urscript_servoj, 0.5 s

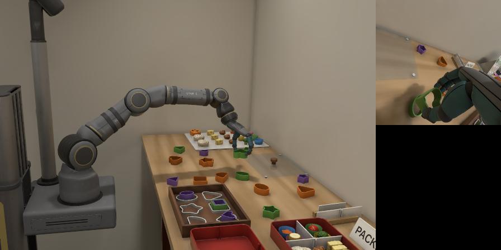R joints -27 50 -29 50 -12 66 66, 648 52 105, 0 0 -100, 62 -79 0, 41, tips 13 11 105, 18 65 105, 3 65 106. Torso joints 478. Base. Camera 171 -1281 547, 19 95 -24, 98 -20 1
servoj([-0.4732, 0.8742, -0.5006, 0.8728, -0.2071, 1.1517, 1.1556])
rq_move(124)
set_thumb([0.013, 0.011, 0.105])
set_index([0.018, 0.065, 0.105])
set_middle([0.003, 0.065, 0.106])
set_torso([0.478])
set_base([0.000, 0.000, 0.0000])

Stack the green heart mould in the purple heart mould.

servoj([-0.4752, 0.8761, -0.5005, 0.8703, -0.2076, 1.1534, 1.1572])
rq_move(171)
set_thumb([0.014, 0.018, 0.104])
set_index([0.018, 0.061, 0.105])
set_middle([0.003, 0.063, 0.105])
set_base([-0.016, -0.049, -0.0092])
